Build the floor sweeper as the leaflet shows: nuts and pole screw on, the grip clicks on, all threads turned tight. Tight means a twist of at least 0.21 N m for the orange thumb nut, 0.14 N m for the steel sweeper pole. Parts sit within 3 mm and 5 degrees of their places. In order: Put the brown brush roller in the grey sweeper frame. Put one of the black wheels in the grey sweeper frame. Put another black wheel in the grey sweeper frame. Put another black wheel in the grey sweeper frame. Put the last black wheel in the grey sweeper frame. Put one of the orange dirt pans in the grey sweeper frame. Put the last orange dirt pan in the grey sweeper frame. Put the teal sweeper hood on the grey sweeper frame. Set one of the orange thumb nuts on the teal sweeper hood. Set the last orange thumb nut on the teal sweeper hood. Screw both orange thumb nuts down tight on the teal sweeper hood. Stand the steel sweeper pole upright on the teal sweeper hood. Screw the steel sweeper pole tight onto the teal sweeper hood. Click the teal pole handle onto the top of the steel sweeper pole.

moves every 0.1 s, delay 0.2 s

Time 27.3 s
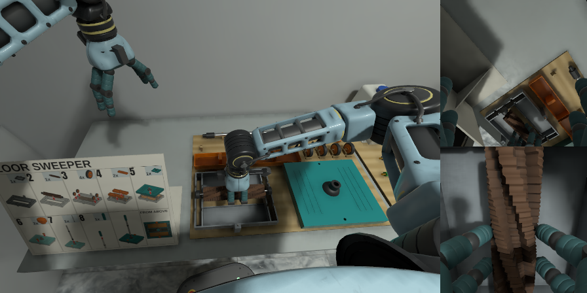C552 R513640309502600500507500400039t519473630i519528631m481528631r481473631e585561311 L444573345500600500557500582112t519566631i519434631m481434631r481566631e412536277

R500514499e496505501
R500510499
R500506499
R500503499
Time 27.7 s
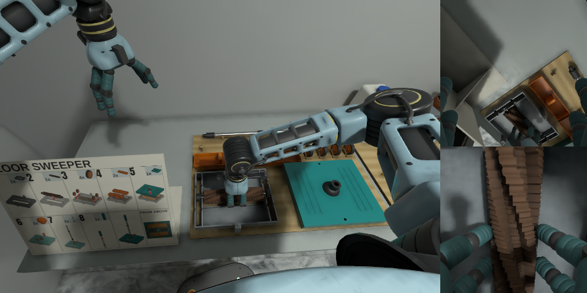C552 R513646309502600500507500400039t519473630i519528631m481528631r481473631e583563311 L444573345500600500557500582112t519566631i519434631m481434631r481566631e412536277

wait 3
R500499499t500507498i500488497m500488497r500512497
R500498499t500501500i500501500m500501500r500501500
Rt500498500i500502500m500502500r500498500
R500496499t500496500i500504500m500504500r500496500
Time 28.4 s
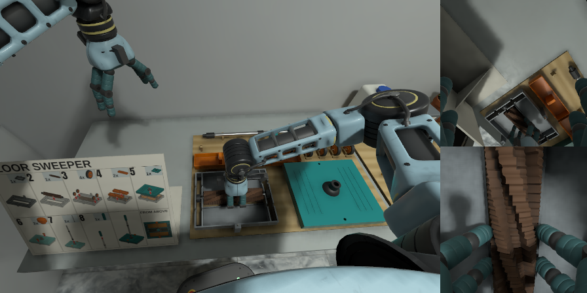C552 R513647309502600500507500400039t519473630i519528631m481528631r481472631e583564311 L444573345500600500557500582112t519566631i519434631m481434631r481566631e412536277

R500492499t500496500i500503500m500503500r500496500
R501487499
R504480502501503500500t500498500r500497500
R511475506501508500500t500498500m500501500
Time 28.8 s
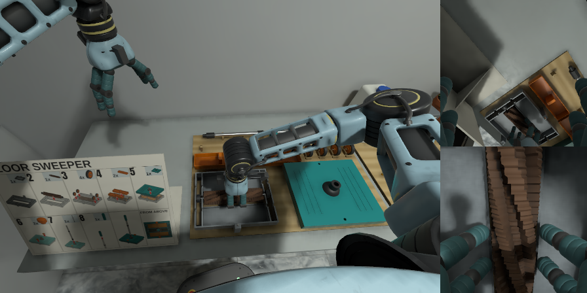C552 R513646309502600500507500400047t519469630i519532631m481532631r481469631e583564311 L444573345500600500557500582112t519566631i519434631m481434631r481566631e412536277

R525477516500518500500
R540482526500526500500t500499501
R552488534500532500500
R559492538501534500500
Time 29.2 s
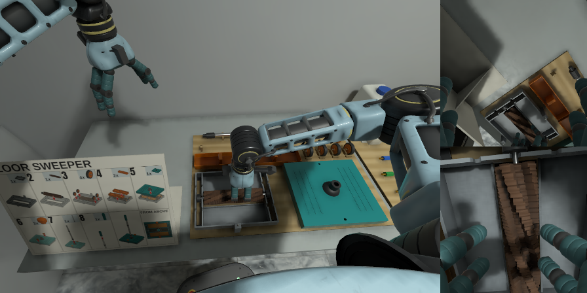C552 R518638313502600500494500400049t519467630i519533631m481533631r481467631e588560309 L444573345500600500557500582112t519566631i519434631m481434631r481566631e413536277

R562494540501535500500
R563495541501535500500
R563495541501535500500
R562495541501535500500e520494478
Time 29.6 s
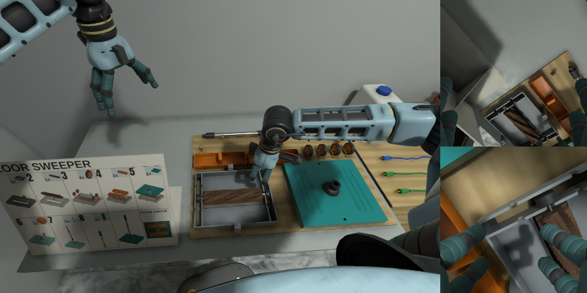C552 R535635325501600500460500408050t519467631i519533631m481533631r481467631e603558299 L444573345500600500557500582112t519566631i519434631m481434631r481566631e412536277

R562495541501535500500
R562495540500534500500
R561495540500534500500
R559497538500535499500
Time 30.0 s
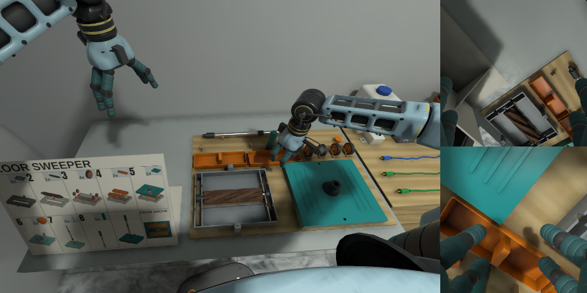C552 R557634339500600500426500433050t519467631i519533631m481533631r481467631e611556290 L444573345500600500557500582112t519566631i519434631m481434631r481566631e412536277

R554499535501535499500
R548501532501533499500
R539507526501526499500
R529512519501518499500
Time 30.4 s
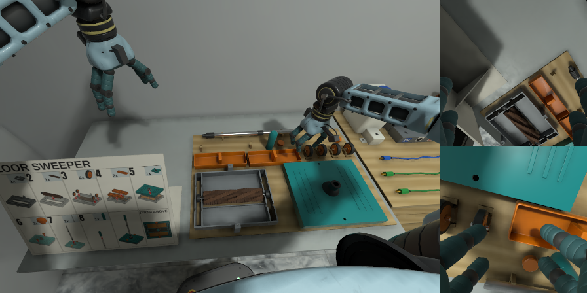C552 R579633354499600499404499474050t519467631i519533631m481533631r481467631e613556288 L444573345500600500557500582112t519566631i519434631m481434631r481566631e412536277

R517510511
R507505505
hold
hold
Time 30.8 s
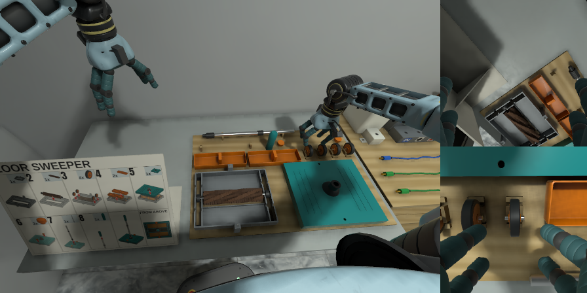C552 R589636361500600500400500494050t519467631i519533631m481533631r481467631e611558290 L444573345500600500557500582112t519566631i519434631m481434631r481566631e412536277

hold
hold
hold
R498498499
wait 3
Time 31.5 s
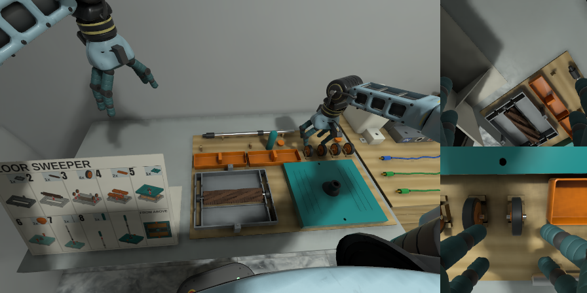C552 R589637361500600500400500494050t519467631i519533631m481533631r481467631e611558290 L444573345500600500557500582112t519566631i519434631m481434631r481566631e412536277

hold
R499502499t500505500i500495500m500495500r500505500
R499505499
R499507499t500505500m500495500
R499507499t500506500i500495500m500495500r500505500
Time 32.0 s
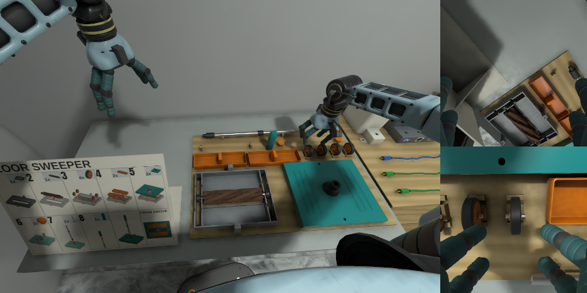C552 R589636361500600500400500494050t519467631i519533631m481533631r481467631e610558291 L444573345500600500557500582112t519566631i519434631m481434631r481566631e412536277

R499507499t500506500i500495500m500495500r500505500
R499507498t500506500m500495500
R499506498t500506500i500495500m500495500r500505500
R499506498t500506500i500495500m500495500r500504500
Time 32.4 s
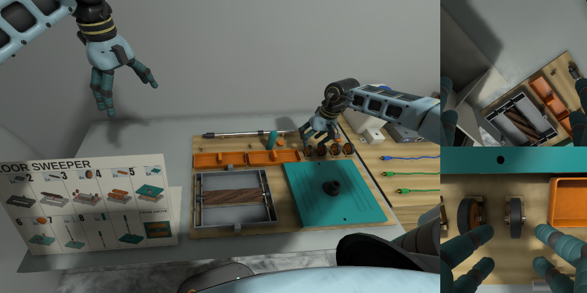C552 R589639361500600500400500494035t519475631i519527631m481527631r481473631e610559291 L444573345500600500557500582112t519566631i519434631m481434631r481566631e412536277

R499505499t500506500m500495500r500504500
R500505499t500506500i500496500m500495500r500504500
R500504499t500506500i500496500m500495500r500504500
R500503498t500506500i500496500m500495500r500504500
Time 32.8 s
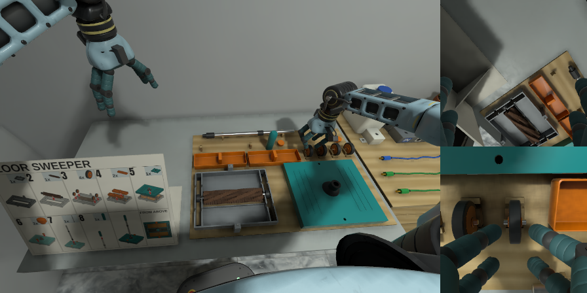C552 R589642361500600500400500494023t519482631i519521631m481521631r481478631e609559292 L444573345500600500557500582112t519566631i519434631m481434631r481566631e412536277

R499502498t500506500i500496500m500495500r500504500
R499501498t500506500i500496500m500495500r500504500
R499501499t500506499i500496500m500495500r500504500
Rt500501499i500501500m500495500r500504500
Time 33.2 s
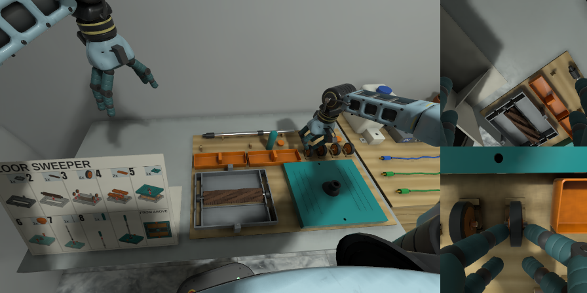C552 R589643361500600500400500494012t519489631i519517631m481516631r481482631e609560292 L444573345500600500557500582112t519566631i519434631m481434631r481566631e412536277

Rm500495500r500504500
Rm500495500r500504500
Ri500499500m500495500r500499500
Rm500499500r500501500
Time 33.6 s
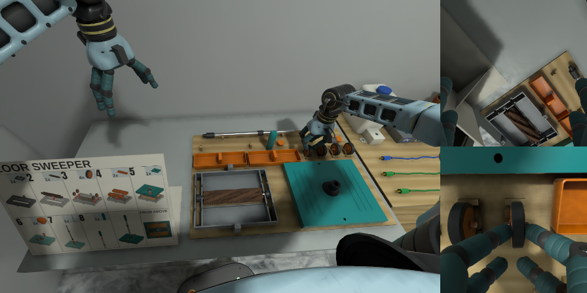C552 R589644361500600500400500494010t519491631i519518631m481510631r481487631e609560292 L444573345500600500557500582112t519566631i519434631m481434631r481566631e412536277

Rt500506498i500490497m500492496r500508497
Rt500511495i500482493m500485492r500517493
Rt500514493i500477489m500481488r500521489
Ri500478490m500483490
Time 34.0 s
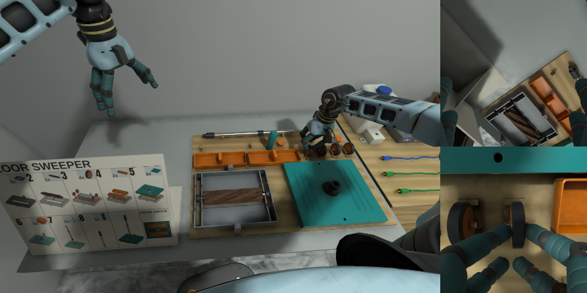C552 R589644361500600500400500494010t519491631i519518631m481506631r481488631e609560292 L444573345500600500557500582112t519566631i519434631m481434631r481566631e412536277

Rt500513494i500478490m500483490
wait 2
R499492498
R499485498500499500500
R499473498500493500500e503489499
R496464497500484500500e504488496
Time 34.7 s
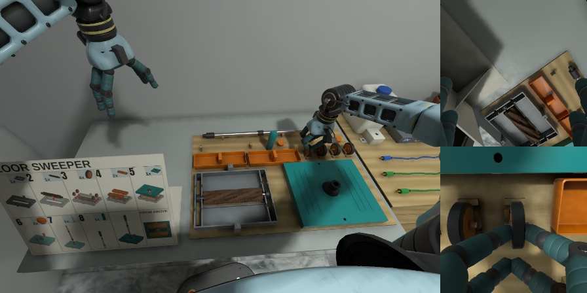C552 R589643361500600500400500494006t519493630i519515631m481503629r481492629e609560292 L444573345500600500557500582112t519566631i519434631m481434631r481566631e412536277

R486455490500471500500
R474452482500461500500
R459459472500455500500
R447469465499452500500
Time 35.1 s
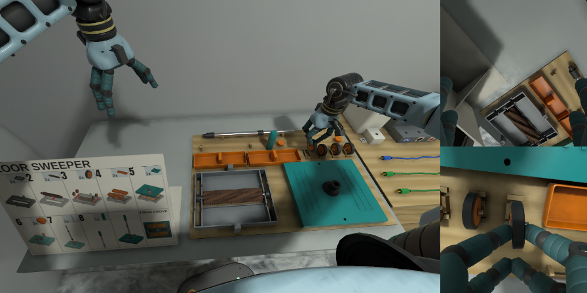C552 R588634361500600500402500482006t519493630i519515631m481503629r481492629e611556289 L444573345500600500557500582112t519566631i519434631m481434631r481566631e412536277

R439482460499451500500
R435491458499451500500
R434497456499451500500
R434500455499451500500e488498517
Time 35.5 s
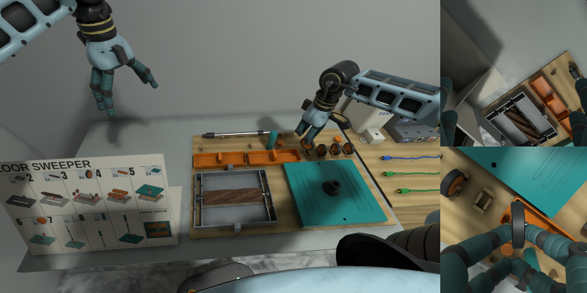C552 R574622352500600501424500435006t519493630i519515631m481503629r481492629e614554286 L444573345500600500557500582112t519566631i519434631m481434631r481566631e412536277

R434501455500451500500e484497522
R433502455499451501500e479498527
R433502455499450501500e471500530
R433502455499450501500e465499534
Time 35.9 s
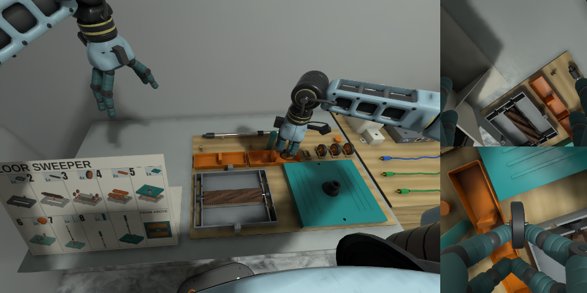C552 R549621336501600501479501402006t519493630i519515631m481503629r481492629e611554291 L444574345500600500557500582112t519566631i519434631m481434631r481566631e412536277

R433502455499451501500e458498536
R433502455499451501500
R434502455500451501500
R434502455500451501500
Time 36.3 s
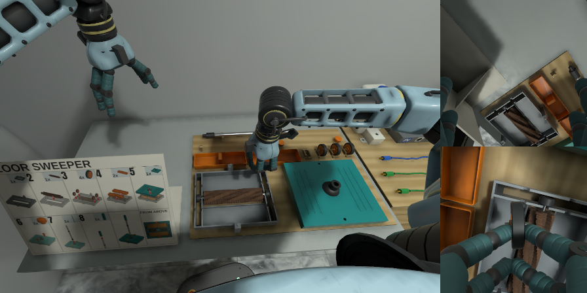C552 R530621323501600500530500405006t519493630i519515631m481503629r481492629e600553302 L444573345500600500557500582112t519566631i519434631m481434631r481566631e412536277

R435505456500451501500
R437508457499451500500
R443513461499451501500
R450518466499453501500e441508508
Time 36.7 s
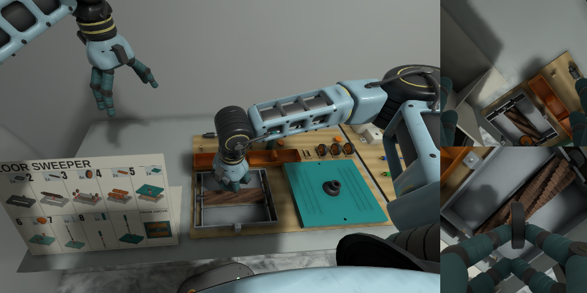C552 R507622308501600501578500437006t519493630i519515631m481503629r481492629e579553313 L444573345500600500557500582112t519566631i519434631m481434631r481566631e412536277

R464525474500462501500
R477529483500474501500
R489522491500486501500
hold
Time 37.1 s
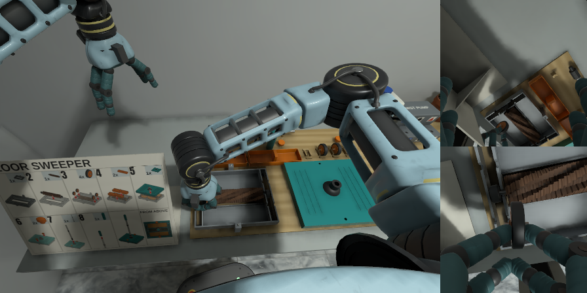C552 R489626296501600500599499489006t519493630i519515631m481503629r481492629e558556317 L444573345500600500557500582112t519566631i519434631m481434631r481566631e413536277

hold
R500501498
hold
hold
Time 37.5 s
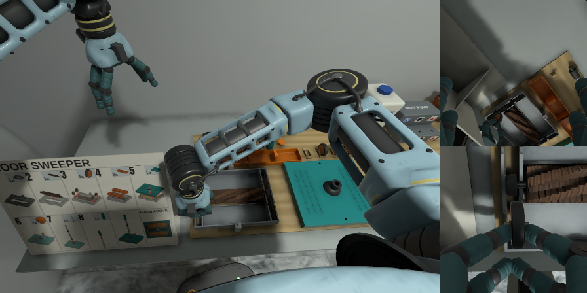C552 R485632293501600500600499506006t519493630i519515631m481503629r481492629e554558317 L444572345500600500557500582112t519566631i519434631m481434631r481566631e413535277

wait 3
R501500499
hold
hold
R500507499500500501500
R498515499
R498520498
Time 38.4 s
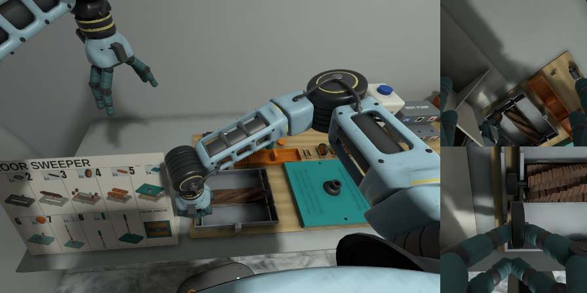C552 R485633293500600500600500506006t519493630i519515631m481503629r481492629e554558317 L444572345500600500557500582112t519566631i519434631m481434631r481566631e413535277

R499520498
R500516499
R501513499
R501509499
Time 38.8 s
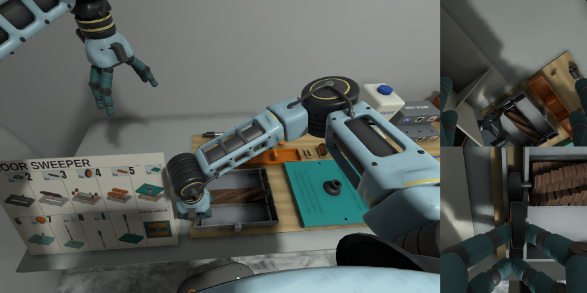C552 R484639293500600500600500506006t519493630i519515631m481503629r481492629e553561317 L444572345500600500557500582112t519566631i519434631m481434631r481566631e413535277

R501506499
hold
hold
R501501499
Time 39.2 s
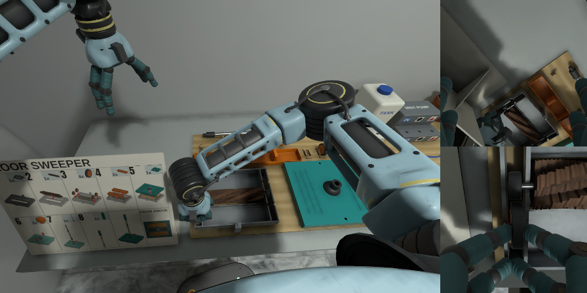C552 R484643293499600500600501506006t519493630i519515631m481503629r481492629e553563316 L444572345500600500557500582112t519566631i519434631m481434631r481566631e413535277

hold
hold
R501500500t500507497i500489496m500491496r500509496
R501499500t500501500i500501500m500500501r500499500
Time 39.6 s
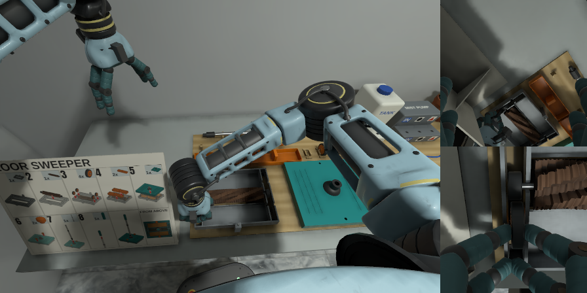C552 R484643293499600500600501506006t519493630i519515631m481503629r481492629e553563317 L444572345500600500557500582112t519566631i519434631m481434631r481566631e413536277

R501498500t500498500i500502500m500502500r500498500
R501497499t500496500i500504500m500504500r500496500
R500493499t500488500i500510500m500514500r500490500
R502488500t500484500i500512500m500516501r500489501
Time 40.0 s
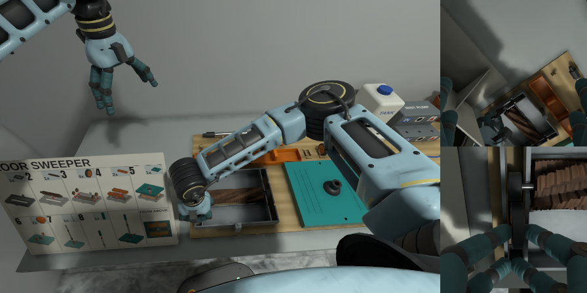C552 R484643293499600500600501506009t519492631i519517631m481504630r481490630e553563317 L444572345500600500557500582112t519566631i519434631m481434631r481566631e413536277

R509483503t500489500i500507500m500514501r500490501
R519481508499500500500t500495500i500499500m500509501r500494501
R534483516498500500500r500496501
R547488523
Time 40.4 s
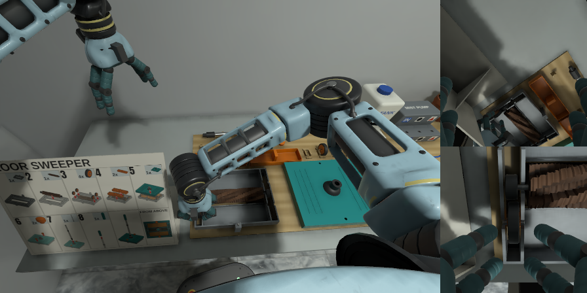C552 R486638294499600500600501506034t519477631i519527631m481520631r481480630e555562317 L444572345500600500557500582112t519566631i519434631m481434631r481566631e413535277

R558492528498500500500
R564495530498500499500
R567496532497500499500e567489476
R568497532e565489470
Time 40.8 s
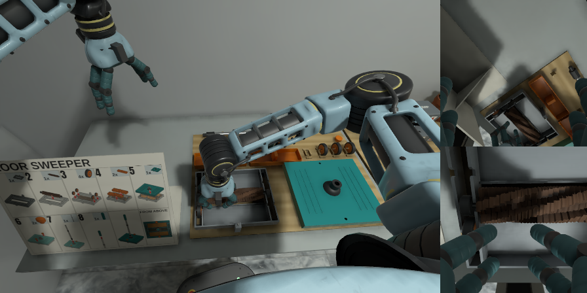C552 R499634301499600498600502506030t519477631i519524631m481522631r481477631e572558315 L444572345500600500557500582112t519566631i519434631m481434631r481566631e413536277

R568497533498500499500
R568498532498500499500
R568497533498500498500
R568497533498500498500
